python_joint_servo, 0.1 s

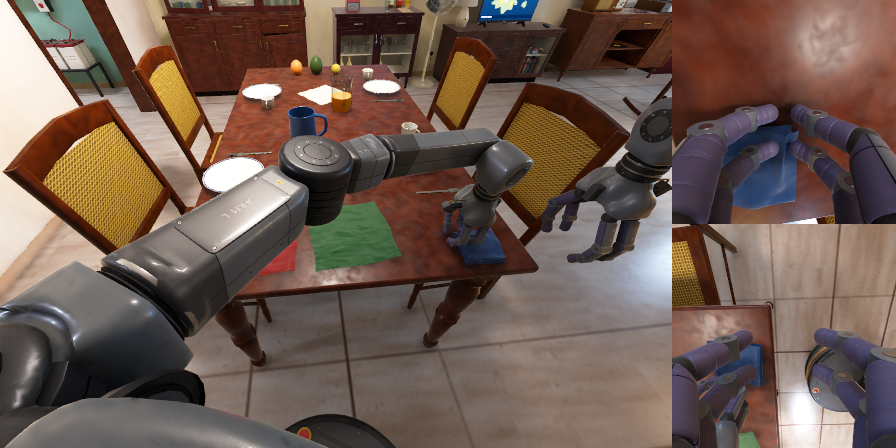R joints 86 56 -81 78 -94 95 -5, 673 -313 923, 0 0 -100, -89 -45 0, 65, tips 22 -42 176, 22 42 176, -22 43 176, -22 -42 176. L joints 85 -3 -100 39 -94 77 71, 738 -108 790, 14 7 -99, 88 44 16, 12, tips 22 16 176, 22 -16 176, -22 -15 175, -22 16 176. Torso joints 552. Camera 125 29 1375, 64 25 -72, 36 -93 0
right.servo_j([1.502, 0.969, -1.414, 1.364, -1.632, 1.657, -0.081])
right.gripper.move(0.065)
right.move_thumb(0.022, -0.042, 0.176)
right.move_index(0.022, 0.042, 0.176)
right.move_middle(-0.022, 0.043, 0.176)
right.move_ring(-0.022, -0.042, 0.176)
left.servo_j([1.490, -0.058, -1.737, 0.684, -1.647, 1.348, 1.237])
left.gripper.move(0.012)
left.move_thumb(0.022, 0.016, 0.176)
left.move_index(0.022, -0.016, 0.176)
left.move_middle(-0.022, -0.015, 0.175)
left.move_ring(-0.022, 0.016, 0.176)
torso.move(0.552)

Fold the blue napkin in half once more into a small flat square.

right.servo_j([1.502, 0.968, -1.414, 1.363, -1.632, 1.657, -0.082])
right.move_middle(-0.022, 0.042, 0.176)
left.servo_j([1.489, -0.059, -1.739, 0.688, -1.649, 1.349, 1.242])
left.gripper.move(0.003)
left.move_thumb(0.022, 0.011, 0.176)
left.move_index(0.022, -0.011, 0.176)
left.move_middle(-0.022, -0.012, 0.176)
left.move_ring(-0.022, 0.011, 0.176)
